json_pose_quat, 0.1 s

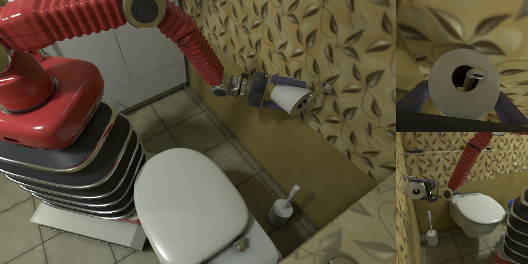R 846 280 230, 100 1 -7, 7 5 100, 103. Camera 670 -407 882, -17 57 -80, 97 23 -4
{"arm": {"position": [0.846, 0.280, 0.230], "rotation": [0.493, 0.499, 0.532, 0.473], "gripper": 0.103}}

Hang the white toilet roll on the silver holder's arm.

{"arm": {"position": [0.846, 0.279, 0.225], "rotation": [0.493, 0.499, 0.533, 0.473], "gripper": 0.128}}
